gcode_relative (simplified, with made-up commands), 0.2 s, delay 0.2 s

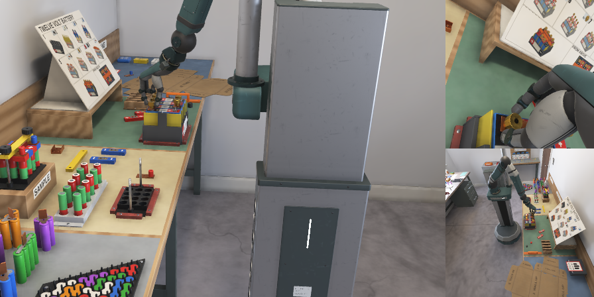R 308 462 953, 0 0 -100, 50 86 0, 14, tips 14 26 124, 18 65 126, 6 45 70. Base. Camera -1255 207 1431, 93 1 -37, 3 -100 4

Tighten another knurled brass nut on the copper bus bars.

G91 G1 X0.0 Y0.0 Z0.0 A0.0 B0.0 C0.0 S0.0
M100 (thumb) 5.0 7.2 -0.3
M100 (index) -2.8 -6.9 -1.8
